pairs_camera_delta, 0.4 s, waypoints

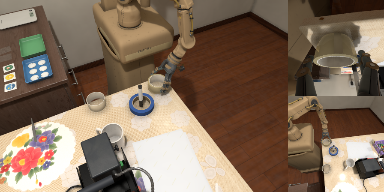R 67 -67 961, -49 70 52, 39 71 -58, 104, tips 0 -60 123, 10 58 124, -10 59 124. Camera 738, -2 -63 -77

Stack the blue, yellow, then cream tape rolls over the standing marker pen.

position x=+0 y=+0 z=+0 rotation rx=+0.0 ry=+0.4 rz=+0.3 grip=-9 thumb thumb_x=+0 thumb_y=+7 thumb_z=-1 index index_x=+0 index_y=-6 index_z=+0 middle middle_x=+0 middle_y=-7 middle_z=-1
